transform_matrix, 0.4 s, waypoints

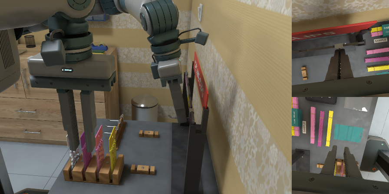R 526 -347 268, 0 0 -100, -100 0 0, 20. L 718 -144 222, 26 1 -97, 1 -100 0, 3. Base. Camera 683 -710 540, -10 90 -42, 99 11 1
right matrix: 0.002 -1.000 -0.002 0.526 -1.000 -0.002 0.002 -0.347 -0.002 0.002 -1.000 0.268; gripper: 0.020
left matrix: 0.966 0.011 0.260 0.718 0.010 -1.000 0.006 -0.144 0.260 -0.003 -0.966 0.222; gripper: 0.003
base: 0.000 0.000 0.000

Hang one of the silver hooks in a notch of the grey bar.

left matrix: 0.966 0.011 0.259 0.718 0.010 -1.000 0.005 -0.144 0.259 -0.002 -0.966 0.222; gripper: 0.024
